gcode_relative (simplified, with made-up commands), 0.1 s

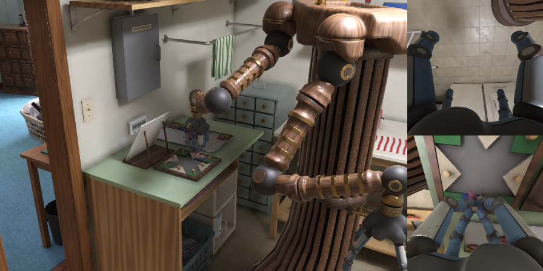R 423 -410 76, 0 -1 -100, 13 -99 1, 9, tips 0 -15 178, 14 0 178, 0 14 179, -15 0 179. L 80 623 136, 0 0 -100, 0 -100 0, 195, tips 0 110 179, 110 0 179, 0 -110 179, -110 0 179. Base. Camera 823 1430 959, -21 -89 -39, -97 23 1

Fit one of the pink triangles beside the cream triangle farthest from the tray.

T1 G91 G1 X15.0 Y23.2 Z-0.2 A0.1 B0.0 C0.2 S0.0
